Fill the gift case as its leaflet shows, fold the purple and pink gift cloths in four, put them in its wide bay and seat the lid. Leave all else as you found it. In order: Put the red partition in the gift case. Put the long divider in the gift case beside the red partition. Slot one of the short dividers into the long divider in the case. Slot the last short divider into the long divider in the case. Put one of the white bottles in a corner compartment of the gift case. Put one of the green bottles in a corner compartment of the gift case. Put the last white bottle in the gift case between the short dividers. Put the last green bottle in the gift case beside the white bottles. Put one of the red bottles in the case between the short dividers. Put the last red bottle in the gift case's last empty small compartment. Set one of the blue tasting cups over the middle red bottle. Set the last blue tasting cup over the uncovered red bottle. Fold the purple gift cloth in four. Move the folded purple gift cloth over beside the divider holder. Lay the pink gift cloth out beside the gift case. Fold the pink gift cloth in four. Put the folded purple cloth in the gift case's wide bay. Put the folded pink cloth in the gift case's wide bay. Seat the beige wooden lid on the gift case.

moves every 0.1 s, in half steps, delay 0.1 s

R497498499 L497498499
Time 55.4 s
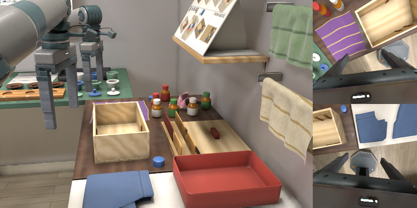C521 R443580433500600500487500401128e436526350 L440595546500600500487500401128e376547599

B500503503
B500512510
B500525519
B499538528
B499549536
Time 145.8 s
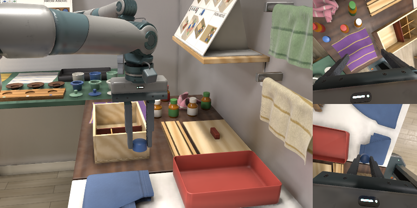C521 R491597427500600500402500481036e429517369 L468589572497598480484480403128e408543643

L515480493522498498500e530444465
L512480497519498497500e523446469
L511482498518498498500e521454470
L510484501515498498500e516462476
L507488500512498497500e516468476
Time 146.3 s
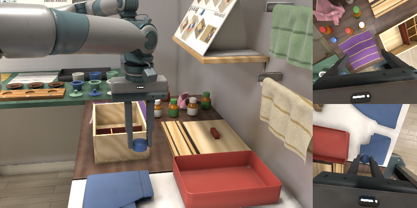C521 R491597427500600500402500481036e429517369 L471585571499600494484494401128e413531636

L504490502511500498500e508476486
L501492502506500498500
L501494502
hold
hold
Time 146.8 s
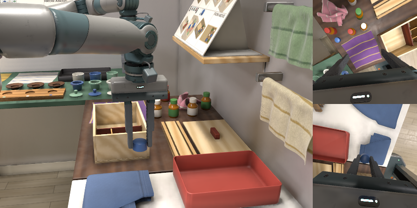C521 R491597427500600500402500481036e429517369 L472584571500600500485500401128e415526633

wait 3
L496498500
L494496502
hold
hold
L497498502
hold
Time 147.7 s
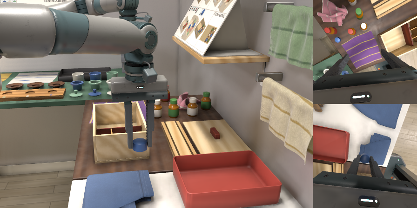C521 R491597427500600500402500481036e429517369 L472583571500600500485500401128e414526633

hold
L503504501500502500495
L511510498500506500481
L525522494500512500500
L538534493500520500479
L552546489500526500500
L562556487500532500480
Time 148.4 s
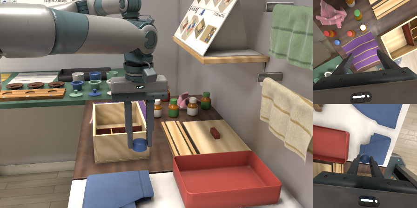C521 R491597427500600500402500481036e429517369 L475586570500600500480500402088e417528631

L570560484501534497500
L570564484501534497486
L569562485501532497500
L562562487501530497495e536534452
L555560489501526497500e532532454
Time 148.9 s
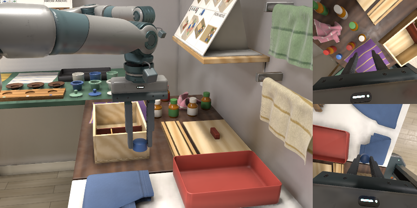C521 R491597427500600500402500481036e429517369 L489598567499600500459500409054e424535622

L545558493501520497500e524532463
L535552495499514498500e522528467
L524544497499510498500e517528475
L516534499
L510522501501504497500
